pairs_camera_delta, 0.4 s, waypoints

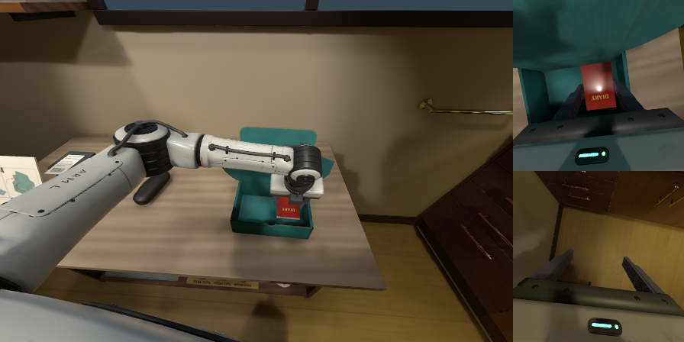R 747 133 372, 32 65 69, 0 73 -69, 121. L 106 105 569, 4 46 89, 99 7 -8, 72. Base. Head 12 45. Camera 553, 0 -71 -71

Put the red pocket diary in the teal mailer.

R: position x=+0 y=+0 z=+0 | L: position x=+0 y=+37 z=+36 rotation rx=+0.4 ry=-0.1 rz=+0.1 grip=+11 | base forward=+0 left=+0 turn_left=+0.0 | head pan=-0.1 tilt=+0.0
